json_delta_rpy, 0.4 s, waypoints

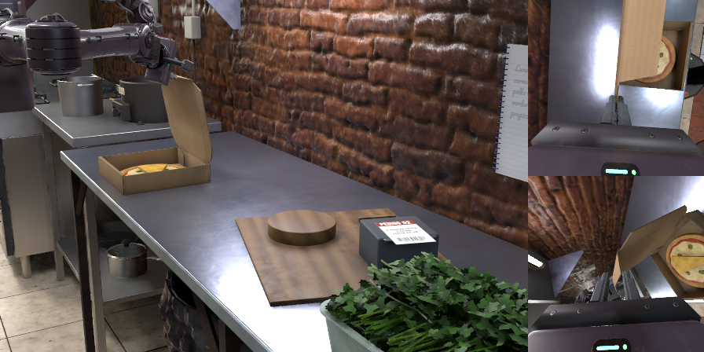R 484 -121 327, 60 72 -34, -35 -15 -92, 24. L 547 162 263, 17 -28 -95, -98 -1 -17, 2. Base. Camera -114 -1749 519, 45 85 -27, 88 -47 -1

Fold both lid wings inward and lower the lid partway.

{"right": {"position": {"x": 14.7, "y": -27.5, "z": 13.1}, "rotation": {"roll": -34.2, "pitch": -11.1, "yaw": 22.7}}, "left": {"position": {"x": 1.1, "y": -0.4, "z": 0.0}, "rotation": {"roll": -0.1, "pitch": -0.1, "yaw": 0.0}, "grip": 0.03}}
